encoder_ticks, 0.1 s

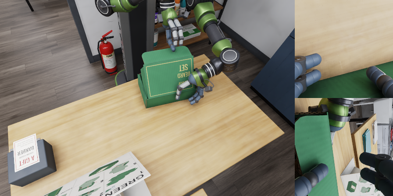R joints -43 1 123 -14 -110 38, 495 16 1076, 86 -2 -52, 52 -1 86, 41, tips 0 -29 145, 12 29 146, -12 29 147. L joints -2 25 55 68 -84 67, 635 38 883, 18 -46 -87, -19 -88 43, 59, tips 0 38 145, 12 -37 146, -12 -37 146. Torso joints 723. Base. Camera 1004 -257 1517, -54 17 -82, 28 96 1
1560,2064,3447,1890,798,2476,41,0,-29,145,12,29,146,-12,29,147,2026,2335,2678,2820,1098,2806,59,0,38,145,12,-37,146,-12,-37,146,723,0,0,2048

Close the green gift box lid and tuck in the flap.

1560,2045,3415,1916,822,2495,40,0,-30,145,12,29,147,-12,29,147,2026,2335,2677,2820,1098,2806,60,0,39,146,12,-38,146,-12,-38,147,723,0,0,2048
